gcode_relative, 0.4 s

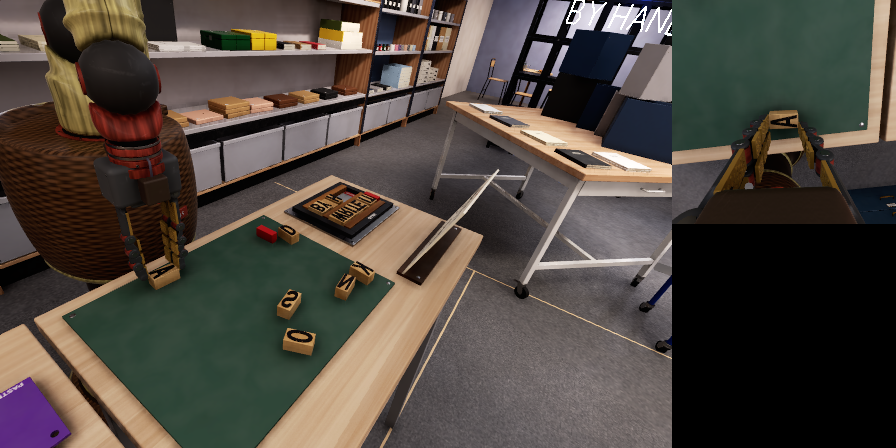R 372 -238 37, 0 0 -100, -35 -94 0, 41. Base. Camera 745 -567 411, -21 82 -53, 94 32 12

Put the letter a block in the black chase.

G91 G1 X11.5 Y26.2 Z31.9 A0.2 B0.8 C-5.4 S37.3
